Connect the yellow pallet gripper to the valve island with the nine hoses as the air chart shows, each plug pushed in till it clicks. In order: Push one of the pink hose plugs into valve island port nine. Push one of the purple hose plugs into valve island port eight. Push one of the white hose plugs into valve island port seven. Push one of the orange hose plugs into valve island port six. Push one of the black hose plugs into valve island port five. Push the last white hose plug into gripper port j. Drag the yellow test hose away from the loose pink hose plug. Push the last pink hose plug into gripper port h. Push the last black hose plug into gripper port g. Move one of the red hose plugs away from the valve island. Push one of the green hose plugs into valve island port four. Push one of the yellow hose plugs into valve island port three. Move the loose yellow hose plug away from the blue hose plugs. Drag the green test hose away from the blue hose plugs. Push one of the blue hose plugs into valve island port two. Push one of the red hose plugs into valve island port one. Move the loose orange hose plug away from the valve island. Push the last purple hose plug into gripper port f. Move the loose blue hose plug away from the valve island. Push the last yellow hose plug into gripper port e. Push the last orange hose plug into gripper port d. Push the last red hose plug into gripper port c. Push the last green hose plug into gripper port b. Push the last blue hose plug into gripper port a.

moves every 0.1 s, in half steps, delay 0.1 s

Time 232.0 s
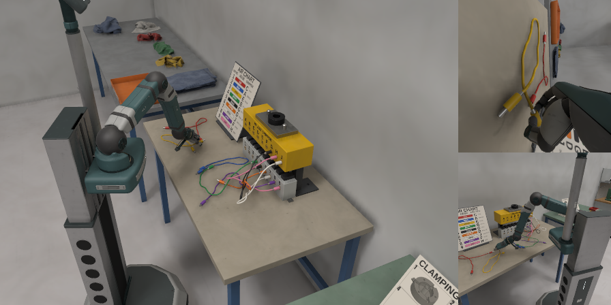C534 R458795724566572521470500595001t517535606i518558607m507544565e420674654

hold
Rm500501499
hold
hold
hold
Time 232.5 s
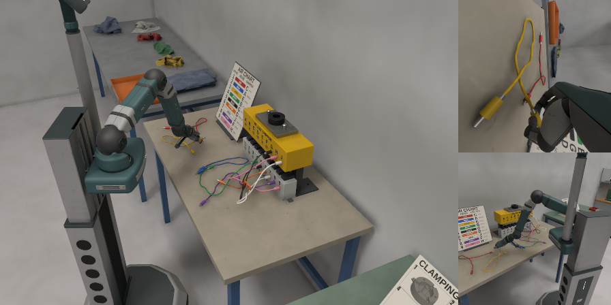C534 R458794724566572521470500595001t517535606i518558607m507545563e420673653

hold
R518494485493500497500
R538488468485500494500
R561476448477500494500
R577464435470500492500
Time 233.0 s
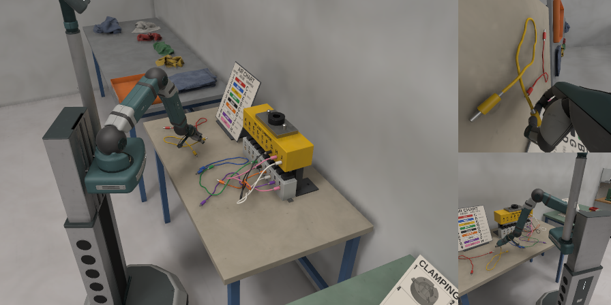C534 R466791718569571514470510595002t518535606i518558607m507545563e423669650

R588454428467500495500
R595454422465500497500
R601466420464498500500
R602482417464496502500
R604492415464496504500
